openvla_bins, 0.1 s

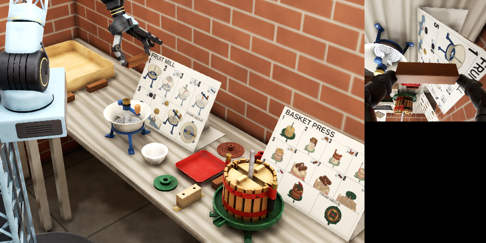R -200 -277 2196, 34 92 20, 71 -39 58, 104, tips 0 -61 176, 30 126 155, 0 66 179, -30 127 155. Base. Camera 1218, 0 -85 -53

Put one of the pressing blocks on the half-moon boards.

139 133 113 128 128 128 150 128 128 128 128 128 128 128 128 128 128 128 128 128 128 128
